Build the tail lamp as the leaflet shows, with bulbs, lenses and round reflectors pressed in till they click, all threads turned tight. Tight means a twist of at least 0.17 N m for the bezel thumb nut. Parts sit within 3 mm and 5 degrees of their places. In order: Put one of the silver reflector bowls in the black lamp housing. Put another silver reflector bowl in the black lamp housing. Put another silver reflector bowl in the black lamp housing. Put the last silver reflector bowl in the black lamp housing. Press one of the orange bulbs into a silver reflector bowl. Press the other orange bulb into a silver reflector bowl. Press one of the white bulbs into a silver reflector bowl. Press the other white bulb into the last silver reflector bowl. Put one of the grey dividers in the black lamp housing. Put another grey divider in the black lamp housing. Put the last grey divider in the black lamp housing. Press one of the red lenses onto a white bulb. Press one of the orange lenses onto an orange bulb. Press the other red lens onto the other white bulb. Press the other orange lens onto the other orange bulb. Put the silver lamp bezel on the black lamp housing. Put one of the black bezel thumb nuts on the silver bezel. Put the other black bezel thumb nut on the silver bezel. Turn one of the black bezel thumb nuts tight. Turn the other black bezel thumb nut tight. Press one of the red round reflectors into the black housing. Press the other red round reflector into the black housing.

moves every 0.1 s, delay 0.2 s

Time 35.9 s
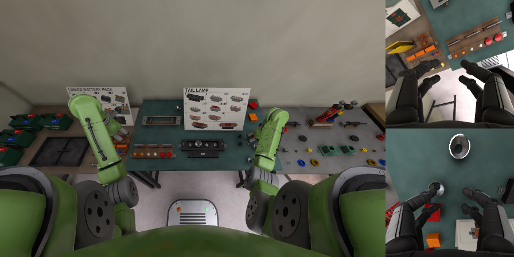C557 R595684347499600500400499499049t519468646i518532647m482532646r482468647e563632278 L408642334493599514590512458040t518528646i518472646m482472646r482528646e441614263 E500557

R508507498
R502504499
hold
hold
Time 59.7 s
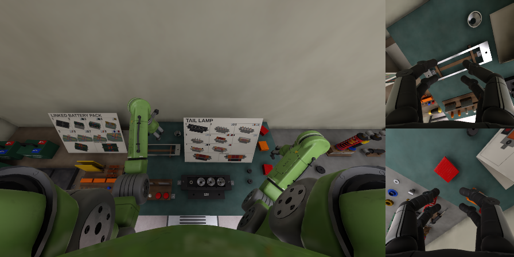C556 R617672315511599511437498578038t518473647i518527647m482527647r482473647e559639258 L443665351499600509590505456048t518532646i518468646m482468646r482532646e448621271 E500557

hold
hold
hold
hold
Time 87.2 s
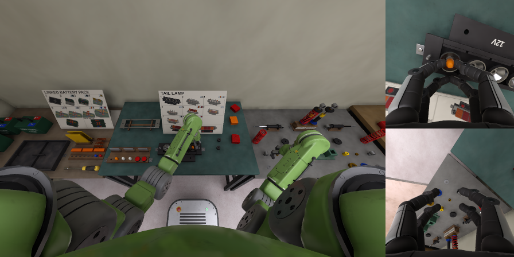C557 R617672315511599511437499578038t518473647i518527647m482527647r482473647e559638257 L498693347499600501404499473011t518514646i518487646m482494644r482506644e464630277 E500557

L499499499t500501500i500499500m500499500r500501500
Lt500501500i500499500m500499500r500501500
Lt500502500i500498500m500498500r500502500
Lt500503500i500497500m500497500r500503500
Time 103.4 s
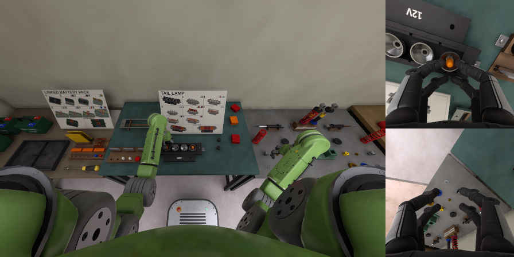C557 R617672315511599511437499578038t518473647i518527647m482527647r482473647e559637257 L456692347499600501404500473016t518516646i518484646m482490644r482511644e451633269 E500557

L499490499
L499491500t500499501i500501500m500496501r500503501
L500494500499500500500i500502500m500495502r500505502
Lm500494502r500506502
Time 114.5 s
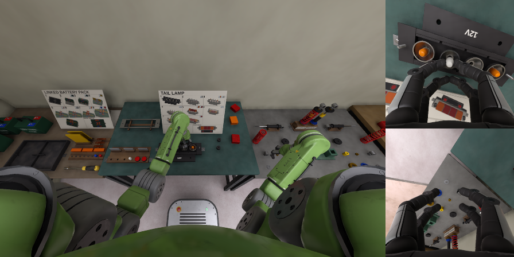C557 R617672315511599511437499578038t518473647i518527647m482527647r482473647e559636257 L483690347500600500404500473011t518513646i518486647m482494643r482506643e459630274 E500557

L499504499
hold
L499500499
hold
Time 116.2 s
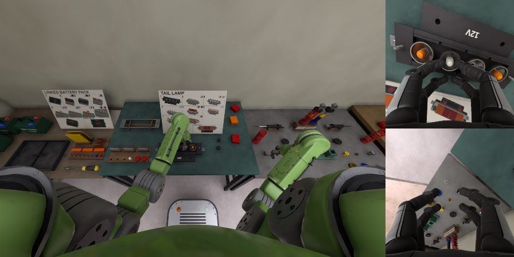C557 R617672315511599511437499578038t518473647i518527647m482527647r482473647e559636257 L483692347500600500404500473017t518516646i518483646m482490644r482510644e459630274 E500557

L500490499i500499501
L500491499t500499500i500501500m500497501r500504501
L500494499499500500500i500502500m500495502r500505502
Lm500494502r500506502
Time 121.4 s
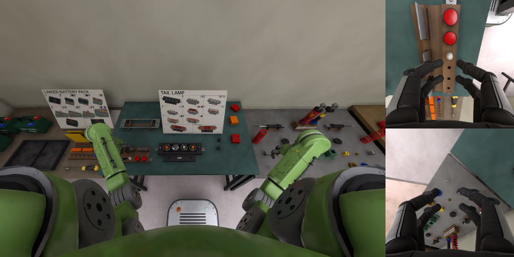C557 R617671315511599511437499578038t518473647i518527647m482527647r482473647e559636257 L398683325499600500501500400024t518520647i518480647m482480646r482520646e440628261 E500557

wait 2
L500503499
L500508500
L500514500
L500519499
L500518499
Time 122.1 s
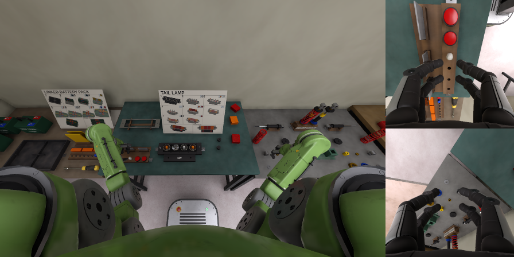C557 R617671315511599511437499578038t518473647i518527647m482527647r482473647e559636257 L398684325499600500501500400024t518520647i518480647m482480646r482520646e440628261 E500557

L500514499
L500508499
L500504499
hold
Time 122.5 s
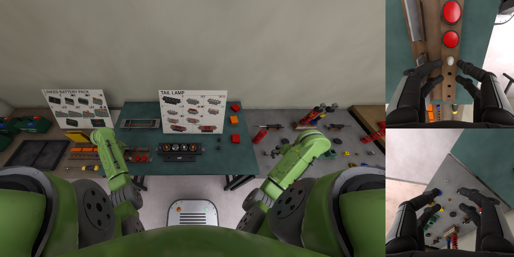C557 R617671315511599511437499578038t518473647i518527647m482527647r482473647e559636257 L398692325499600499501499400025t518520647i518480647m482480646r482520646e440630261 E500557

L500500499
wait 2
Lt500495500i500505500m500505500r500495500
Li500510500m500510500r500490500
Lt500495500i500505500m500504500r500494500
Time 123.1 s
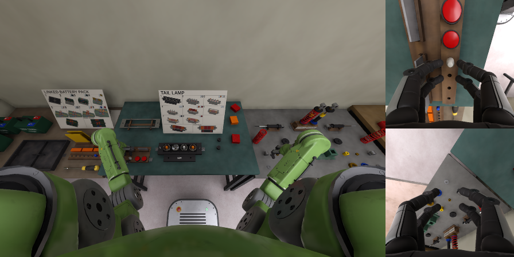C557 R617671315511599511437499578038t518473647i518527647m482527647r482473647e559636257 L398693325499600500501500400024t518520647i518480647m482480646r482520646e440631261 E500557

Lt500495500i500505500m500505500r500496500
Lt500498499i500503499m500502499
Lt500496498i500509497m500507498r500494498
Lt500493496i500514494m500511495r500489495
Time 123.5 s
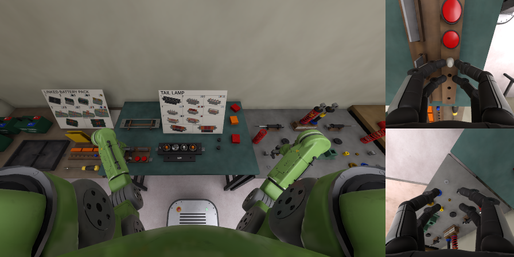C557 R617671315511599511437499578038t518473647i518527647m482527647r482473647e559636257 L398693325499600500501500400013t518515647i518485647m482487646r482513646e440631261 E500557

Lt500491496i500514494m500511495r500489495
Lt500490497m500508497r500492497
hold
Lm500506498
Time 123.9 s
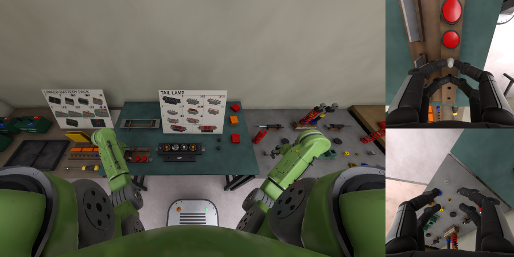C557 R617671315511599511437499578038t518473647i518527647m482527647r482473647e559636257 L398693325499600500501500400011t518514646i518487646m482494643r482506644e440631261 E500557

Lt500491496
hold
L500497499
L500492499
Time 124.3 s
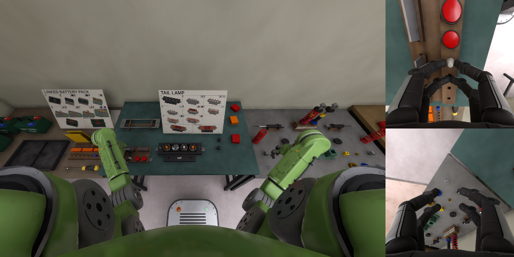C557 R617671315511599511437499578038t518473647i518527647m482527647r482473647e559636257 L398693325499600500501500400011t518514647i518487646m482494644r482506644e440631261 E500557

L500483499500501500500
L500472499
L511469503500507499500
L530472508500516499500
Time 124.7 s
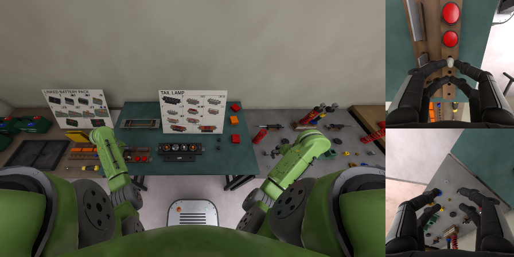C557 R617671315511599511437499578038t518473647i518527647m482527647r482473647e559636257 L398688325499600500500500400011t518514646i518487646m482494644r482506644e440630261 E500557

L546481513500523500500
L556492517500527500500
Re500499500 L561498518500529500500e511504502
L563501518499529499500
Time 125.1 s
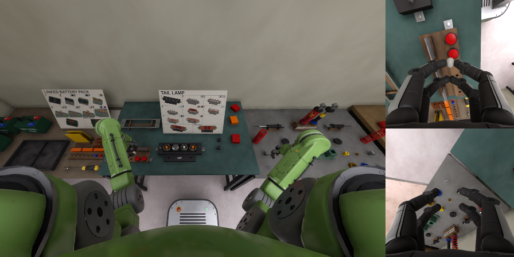C557 R617671315511599511437499578038t518473647i518527647m482527647r482473647e559636257 L412678330499600500474500403011t518514646i518487646m482494644r482506644e443627260 E500557

L562501518500529499500
L562501518500530499500
L562501518500530499500
L562501518500530499500
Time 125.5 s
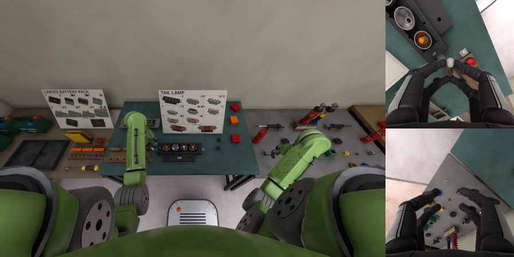C557 R617671315511599511437499578038t518473647i518527647m482527647r482473647e559636257 L439678338498600500435499424011t518514646i518487646m482494644r482506644e447627261 E500557

L557505517500528499500
L546512513500524499500
L530518508500518499500
L513521503501512499500
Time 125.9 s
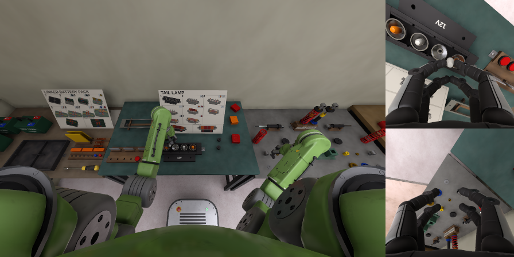C557 R617671315511599511437499578038t518473647i518527647m482527647r482473647e559636257 L465679346498600500410498457011t518514646i518487646m482494644r482506644e453627269 E500557

L503518501501507499500
L499512499501504499500
L499505499
hold
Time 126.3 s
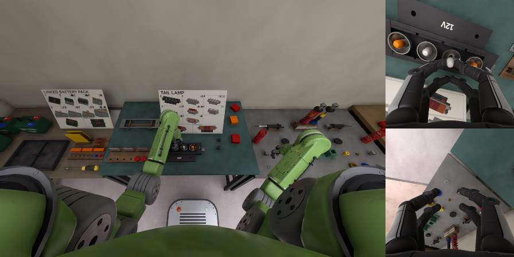C557 R617671315511599511437499578038t518473647i518527647m482527647r482473647e559636257 L470687347499600500404499473011t518514646i518487646m482494644r482506644e455629272 E500557

hold
hold
hold
hold
hold
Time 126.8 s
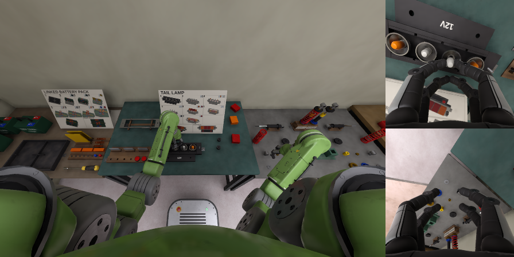C557 R617671315511599511437499578038t518473647i518527647m482527647r482473647e559636257 L470688347499600501404499474011t518514646i518487646m482494644r482506644e455630271 E500557

hold
L499500499
L498502499
L497503499
L498504499
L499505499
L500505499
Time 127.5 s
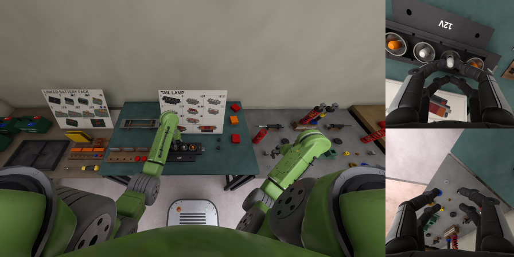C557 R617671315511599511437499578038t518473647i518527647m482527647r482473647e559636257 L470689347499600501404499474011t518514646i518487646m482494644r482506644e455630271 E500557

L499504498
L499502498
hold
hold
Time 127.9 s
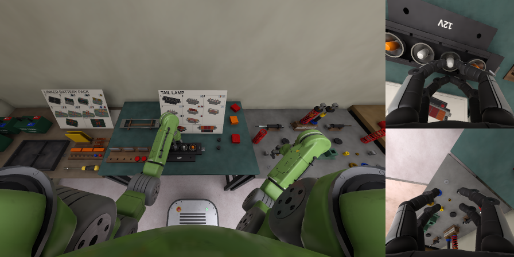C557 R617671315511599511437499578038t518473647i518527647m482527647r482473647e559636257 L470692347499600501404499474011t518514646i518487646m482494644r482506644e455630271 E500557

Lt500494498i500508497m500504498r500496498
Lt500499500i500501500m500501500r500499500
Lt500501500i500499500m500499500r500501500
Lt500502500i500499500m500498500r500502500
Lt500502500i500498500m500498500r500502500
Lt500503500i500497500m500497500r500503500
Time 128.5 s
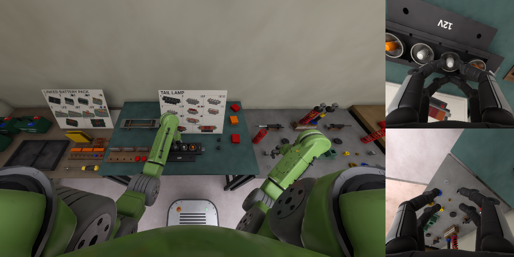C557 R617671315511599511437499578038t518473647i518527647m482527647r482473647e559636257 L470692347499600501404499474012t518515647i518486647m482493644r482507644e454631271 E500557

Lt500503500
Lt500503500i500496500
Lt500503500
Lt500503500
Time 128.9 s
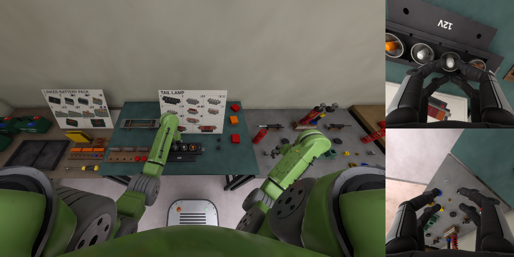C557 R617671315511599511437499578038t518473647i518527647m482527647r482473647e559636257 L470691347499600501404499474016t518517646i518485646m482490644r482510644e454630271 E500557

L499498499i500496501
L499493499t500503501
L499489500i500498501
L499491500499500500500t500499501i500501500m500496501r500504501
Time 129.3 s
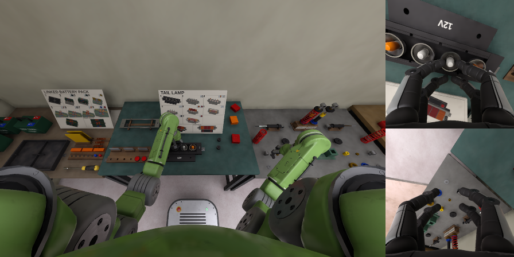C557 R617671315511599511437499578038t518473647i518527647m482527647r482473647e559636257 L470691347499600501404499474020t518519646i518483646m482490644r482511644e454630271 E500557

L499494499499500499500t500497500i500501500m500494501r500506501
L499497499499500499500m500494502r500506502
Lt500499500
Lm500497501
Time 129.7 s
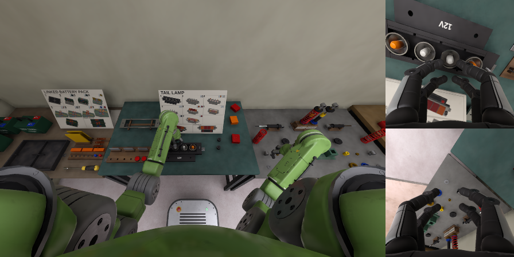C557 R617671315511599511437499578038t518473647i518527647m482527647r482473647e559636257 L470688347499600500404499474021t518519647i518482647m482487645r482513645e454629271 E500557

Lr500501500
Lt500495500i500504500m500504500r500496500
Li500505500
Lt500495500i500505500r500496500
Lt500495500i500505500m500505500r500495500
